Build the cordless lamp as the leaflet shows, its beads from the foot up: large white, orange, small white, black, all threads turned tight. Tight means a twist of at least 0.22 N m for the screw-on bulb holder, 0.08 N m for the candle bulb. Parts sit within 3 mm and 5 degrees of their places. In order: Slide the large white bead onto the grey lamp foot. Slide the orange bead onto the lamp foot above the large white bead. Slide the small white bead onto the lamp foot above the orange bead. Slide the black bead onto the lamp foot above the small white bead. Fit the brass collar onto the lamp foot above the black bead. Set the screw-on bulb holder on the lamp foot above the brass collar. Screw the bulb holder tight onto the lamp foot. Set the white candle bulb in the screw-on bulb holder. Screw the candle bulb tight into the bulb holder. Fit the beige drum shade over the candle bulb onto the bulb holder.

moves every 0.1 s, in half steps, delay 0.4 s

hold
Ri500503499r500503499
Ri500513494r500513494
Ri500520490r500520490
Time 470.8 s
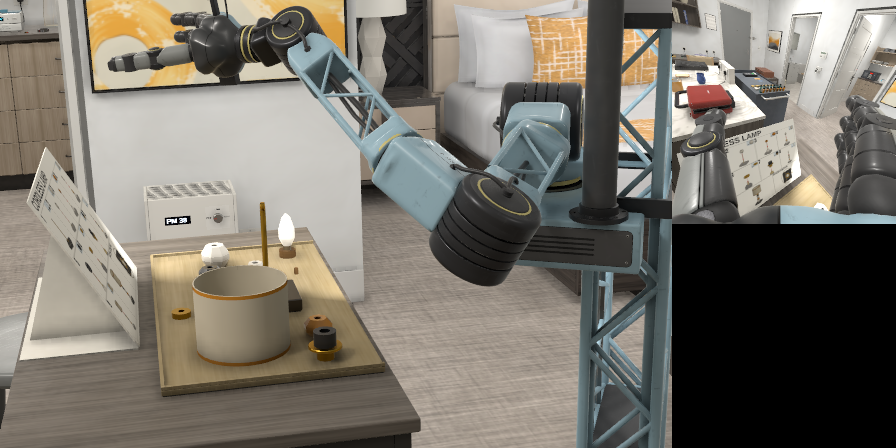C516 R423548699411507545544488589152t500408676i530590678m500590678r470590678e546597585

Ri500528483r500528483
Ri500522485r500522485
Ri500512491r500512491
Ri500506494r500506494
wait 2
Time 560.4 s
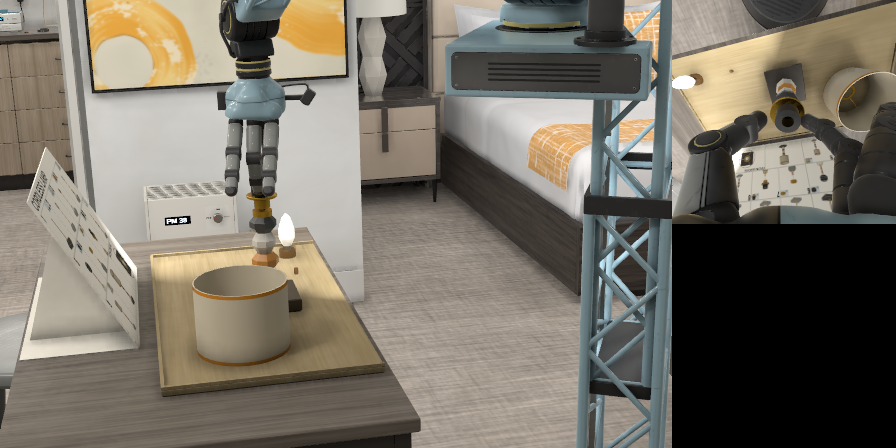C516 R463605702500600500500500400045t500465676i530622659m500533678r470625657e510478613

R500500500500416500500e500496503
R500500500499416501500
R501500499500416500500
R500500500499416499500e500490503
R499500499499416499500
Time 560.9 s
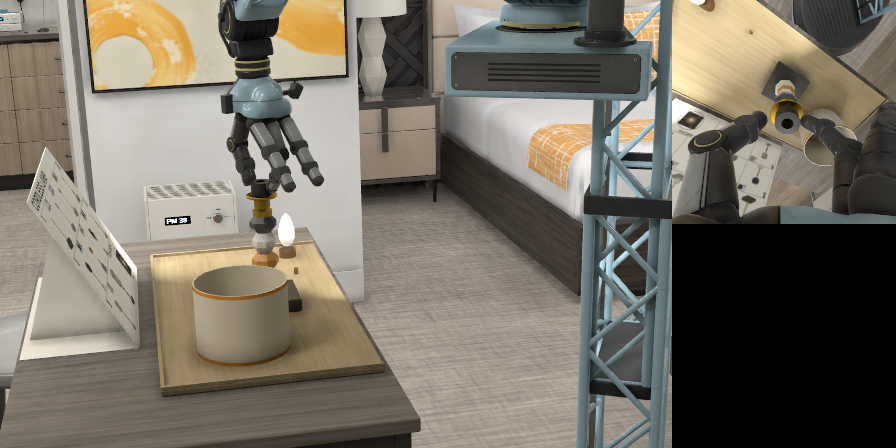C516 R463605702500600500563500422045t500465676i530622659m500533678r470625657e509476614

R499500499500416500500
R500498500500416500500e500488508
R503500500499416499500
R501500499499416499500e499490507
R500500500499416501500
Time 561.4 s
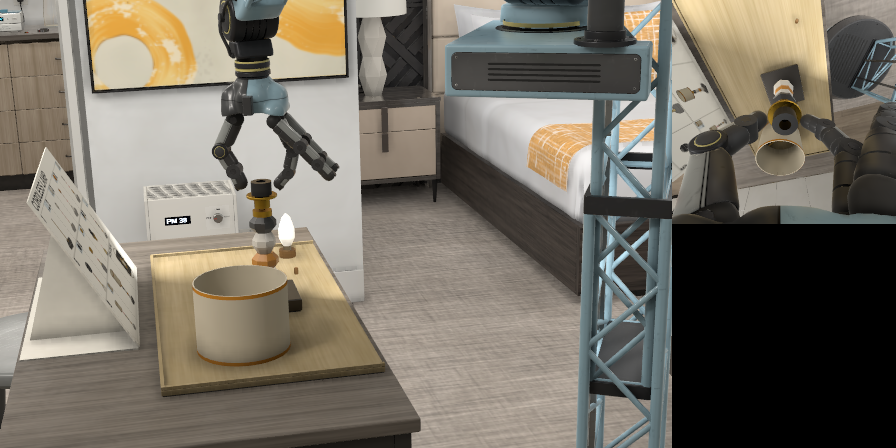C516 R463605701500600500600500494045t500465676i530622659m500533678r470625657e509473616

R501498501499416501500e499488507
R501498501500418500500
R501500499499416499500
R501500499499416499500e497486511
R501500501500416500500
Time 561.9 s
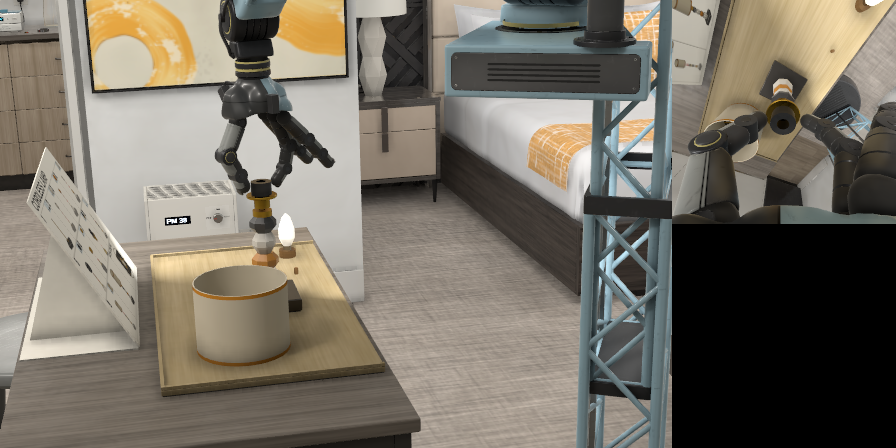C516 R463605701500600500576500565045t500465676i530622659m500533678r470625657e509470618

R501500501500434500500
R501500499500462500500
R500500500500482500500e501498501
R500500500500488500500
R500498500500490500500
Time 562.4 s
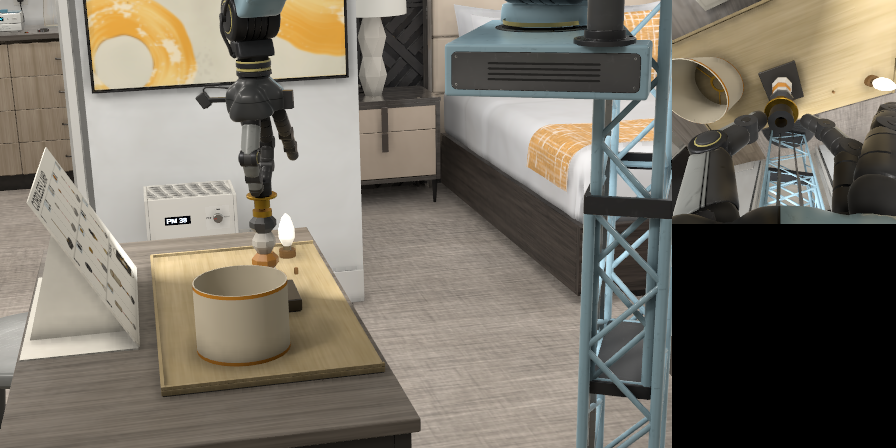C516 R463605701500600500512500599045t500465676i530622659m500533678r470625657e509466620

R501498501500490500500
R501500501500488500500
R500500500500488500500
R500500500499488499500e499502499
R500500500499488499500
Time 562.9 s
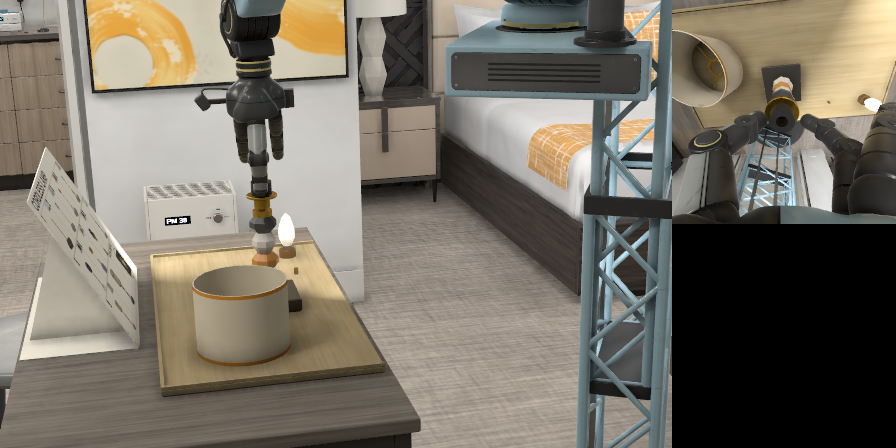C516 R463605701500600500496500600045t500465676i530622659m500533678r470625657e509464622

R500500500500488500500
R500500500500488500500
R501500501500488500500
R501500501500488500500e497484514
R500500500500488500500e496474521
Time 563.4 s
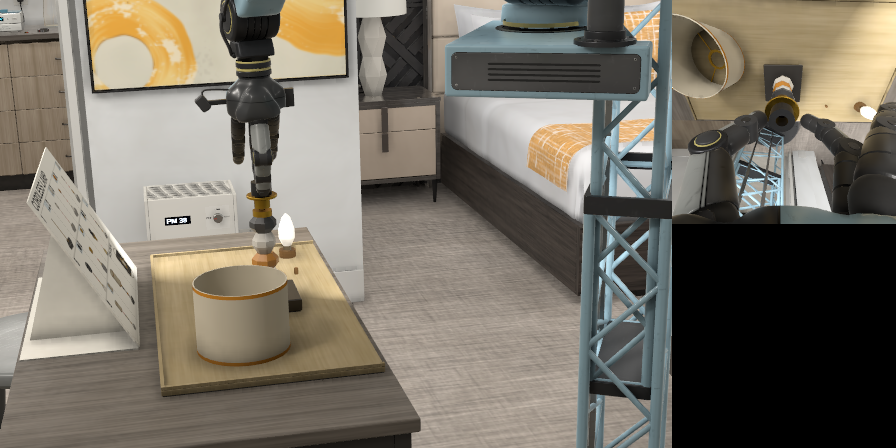C516 R463605701500600500484500599045t500465676i530622659m500533678r470625657e508464622

R506502503499490499500e489452548
R507506504500490497500e482422586
R501500501500488500500e484398619
R493492499500482503500e489400624
R496492499499476501500e492418622
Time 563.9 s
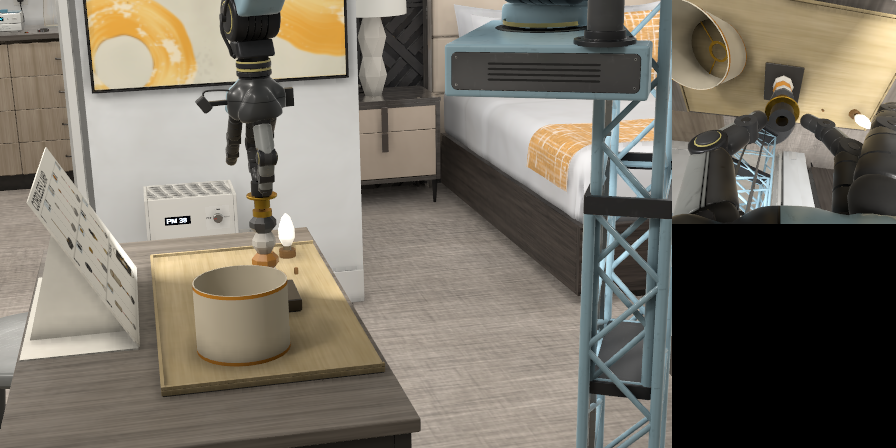C516 R463605701500600500473500596045t500465676i530622659m500533678r470625657e508461624

R497498497500472500500e491436617
R499498499500472500500e492452602
R499496499499480501500
hold
hold
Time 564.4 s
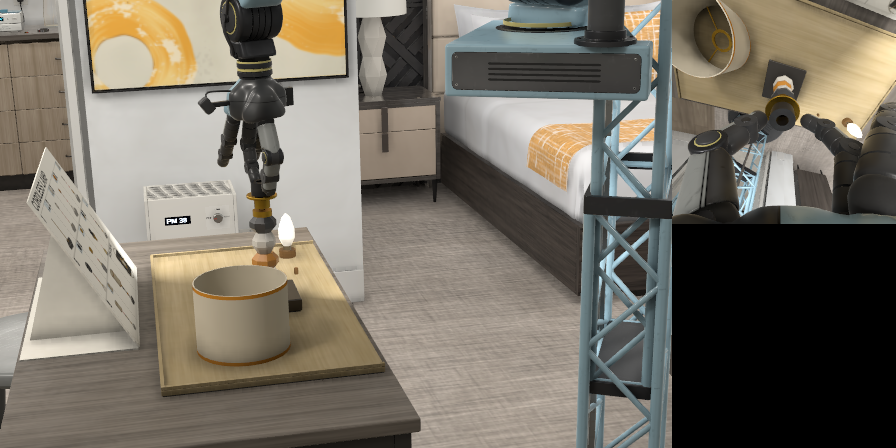C516 R463605702500600500459500591045t500465676i530622659m500533678r470625657e504440652

hold
hold
hold
R501500501
hold
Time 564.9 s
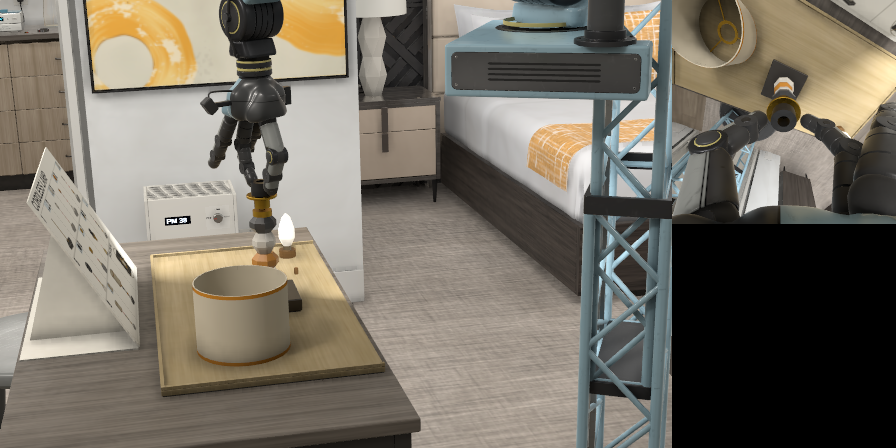C516 R463605701500600500449500586045t500465676i530622659m500533678r470625657e503433665

hold
hold
hold
R499502499t500503500i500503498m500497500e499500507
R497504497t500505500m500495500e496500513
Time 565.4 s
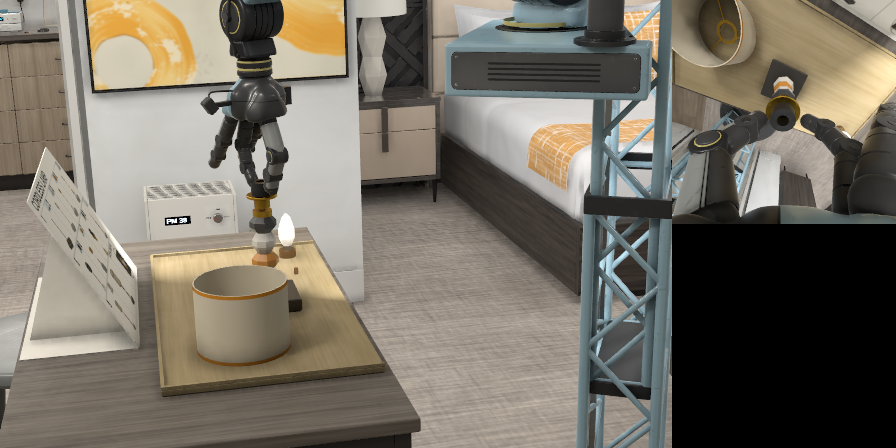C516 R463605701500600500449500586045t500465676i530622659m500533678r470625657e503433665

Rt500505500e496500510
Rt500505500m500495500
Rt500505500m500495500
Rt500505500m500495500
Rt500499500m500495500
Rt500504499i500499501m500495499r500499501
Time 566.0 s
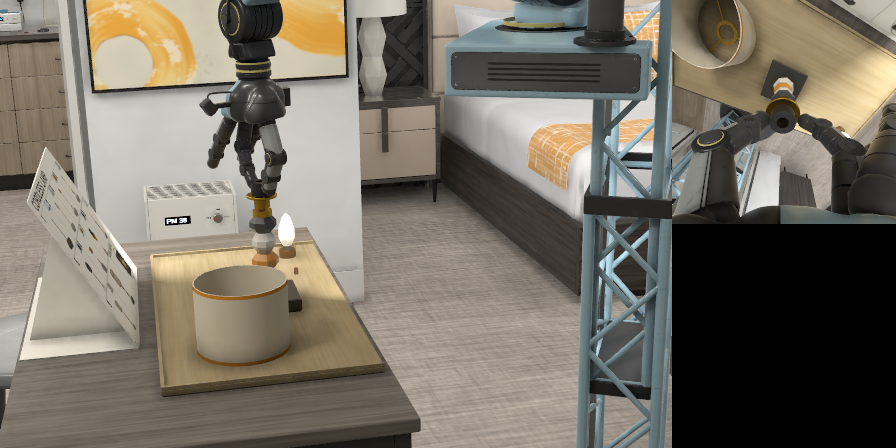C516 R463605701500600500449500586036t500469676i530624657m500529678r470625657e503433667

Rt500512496i500494505m500484494r500496504
R500500500500504500500t500519493i500493506m500475489r500493506
R500500500500522500500t500520493i500492506m500472488r500491507e500498508
R500500500500544500500t500520493i500492506r500490507e500496511
R501498501500570500500i500492506r500493505
R501498501500590500500i500492505
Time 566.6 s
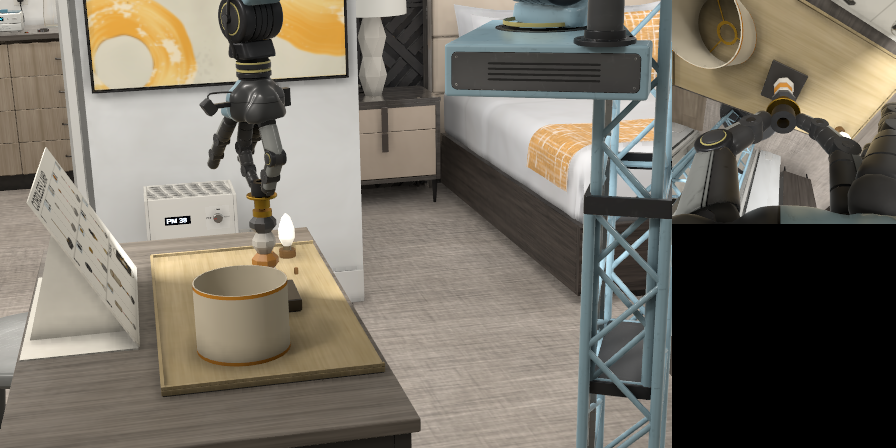C516 R463605701500600500449500586030t500471676i530623658m500524678r470624658e503433667

R501500501501600499500i500492505r500501499
R501500501501600499500i500492505
R501498501501598501500i500492505r500503498
R503500500501596501500i500492505
R503500500501594501500i500492504r500504497
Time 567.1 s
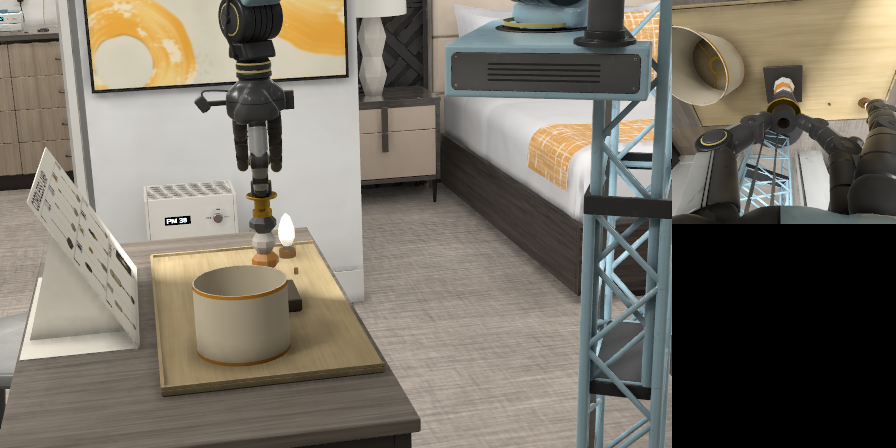C516 R463605701500600500502500600027t500473675i530609668m500524677r470606672e503434665

R500500500501592499500
R500500500501592499500
R501500501501592501500i500498501
R503498500501590501500
R500500500500590500500e505526458
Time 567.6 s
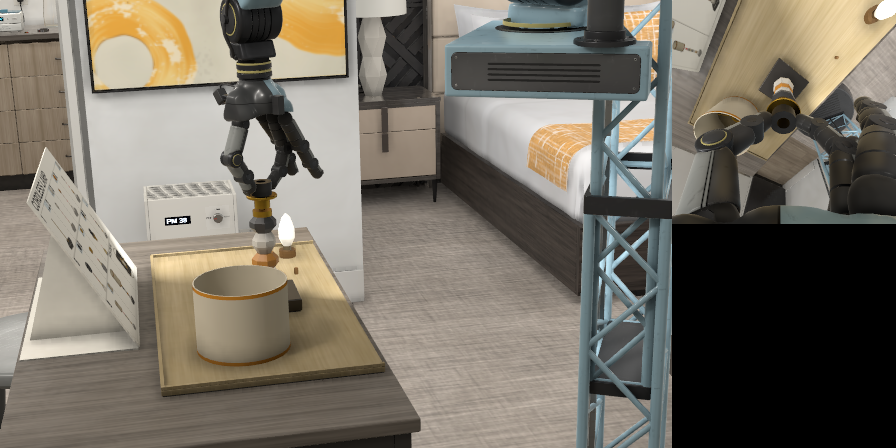C516 R463605701500600500578500563027t500473675i530598675m500524677r470604673e504440652

R500500500501590499500
R500500500503590500500
R500500500501590501500
R500500500500590500500
R500500500500588500500
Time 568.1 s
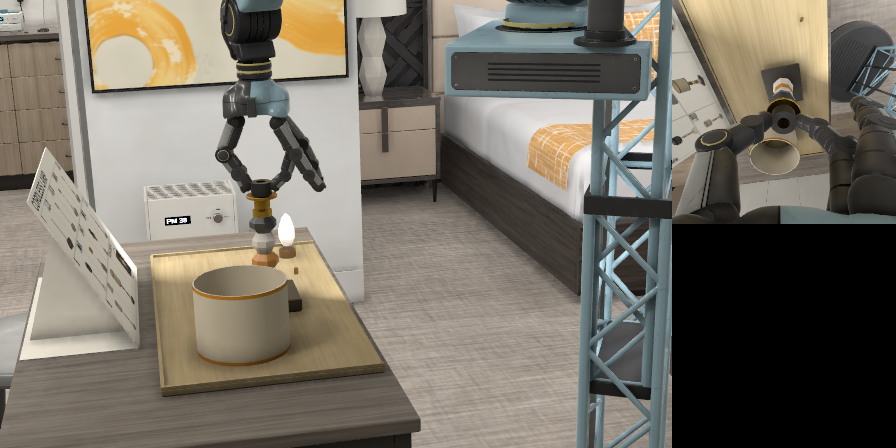C516 R463606701500600500599500486027t500473675i530595676m500524677r470602674e505446642

R500500500500586500500
R500500500501586501500e506524472
R499500501503586500500
R500500500501586499500
R499500501500586500500
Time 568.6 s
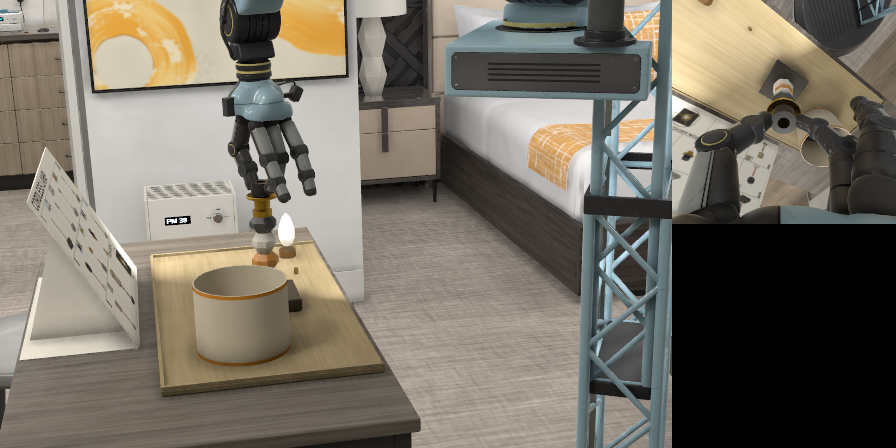C516 R463606701500600500559500419027t500473675i530595676m500524677r470602674e506452634

R499500501501586501500
R499500501501586501500e504522479
R499500501501586501500
R500500503500586500500
R500500503500586500500
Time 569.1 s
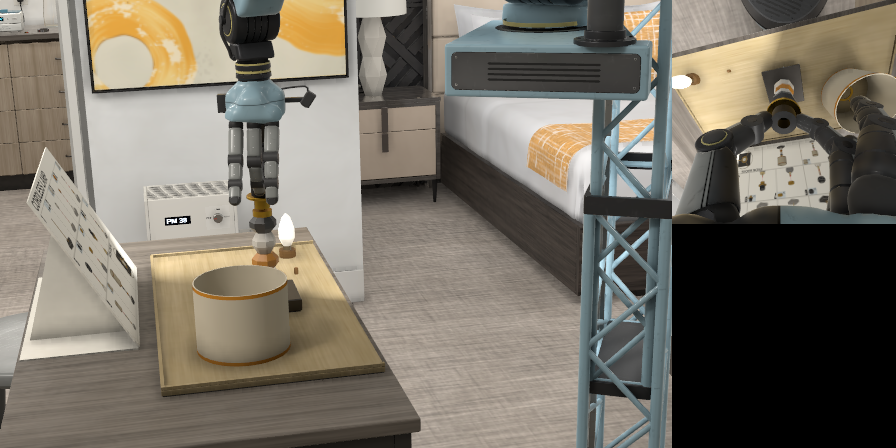C516 R463606701500600500485500401027t500473675i530595676m500524677r470602674e507458628

R500500503500586500500e503520483
R500500503503586500500
R500500503503586500500
R499500504500586500500
R499500504500576500500
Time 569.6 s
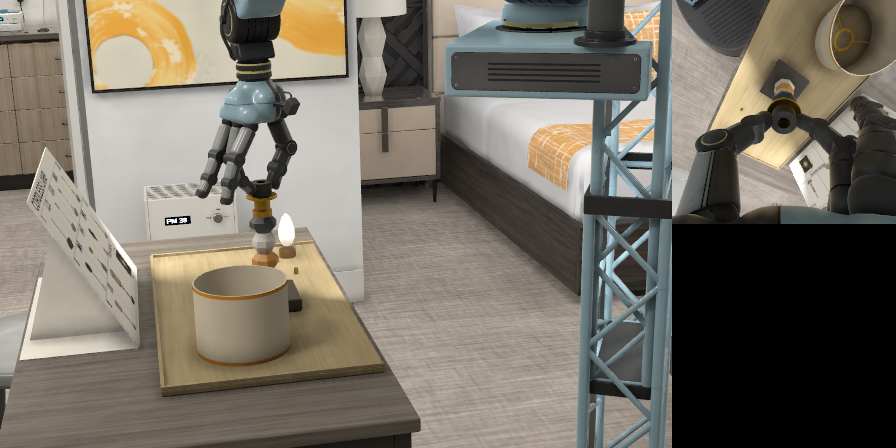C516 R463606700500600499420499440027t500473675i530595676m500524677r470602674e508462624

R500500503500560500500
R500500503501536499500e501512490
hold
hold
hold
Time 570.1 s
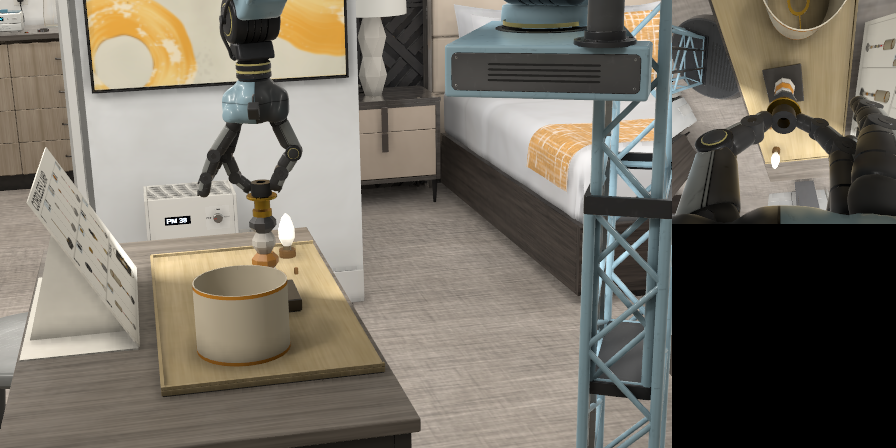C516 R463606700500600500400500508027t500473675i530595676m500524677r470602674e508466621

R500498503t500511497m500484495r500504498
R500496503t500501500m500498500r500501500
Rt500499500m500501500
hold
R500498503t500500499m500500499
R501498501500496500500t500500499m500501499
